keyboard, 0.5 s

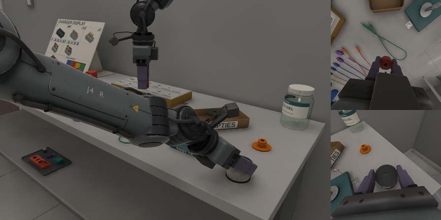R 185 346 546, 74 59 33, 41 0 -91, 60. L -66 235 817, 0 100 0, -6 0 -100, 33. Base. Camera 1337, 1 37 93, 100 -2 0

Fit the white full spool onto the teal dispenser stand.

R> a1 r27 w2 x6 L> x32
